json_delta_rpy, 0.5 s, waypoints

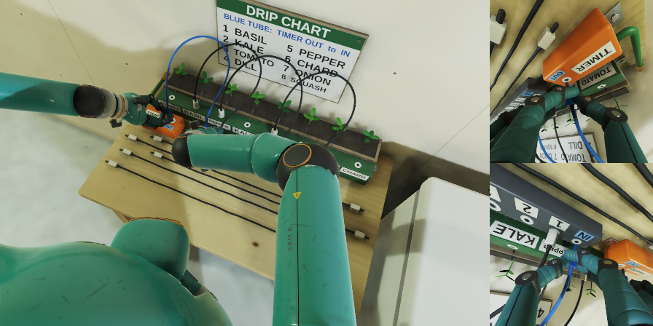R 540 133 795, 68 19 -71, -47 85 -22, 0, tips 0 -10 145, 12 -3 142, -12 13 147. L 538 264 807, 60 -35 -72, 68 70 22, 0, tips 0 10 145, 12 3 142, -12 -13 147. Base. Camera 91 -140 1567, 45 15 -88, 38 -92 3

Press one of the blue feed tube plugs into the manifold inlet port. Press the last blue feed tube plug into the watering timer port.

{"right": {"position": {"x": 1.5, "y": 0.6, "z": -12.3}, "rotation": {"roll": -1.1, "pitch": -0.2, "yaw": 0.0}, "thumb": {"thumb_x": 0.0, "thumb_y": 9.9, "thumb_z": -4.6}, "index": {"index_x": 0.0, "index_y": -1.0, "index_z": -0.6}, "middle": {"middle_x": 0.0, "middle_y": -17.8, "middle_z": -7.9}}, "left": {"position": {"x": 2.1, "y": -1.8, "z": -12.1}, "rotation": {"roll": 1.1, "pitch": 0.1, "yaw": 0.0}, "thumb": {"thumb_x": 0.0, "thumb_y": -10.5, "thumb_z": -4.7}, "index": {"index_x": 0.0, "index_y": 1.7, "index_z": -0.8}, "middle": {"middle_x": 0.0, "middle_y": 18.5, "middle_z": -8.8}}, "base": {"forward": 0.1, "left": 0.0, "turn_left": 0.0}}
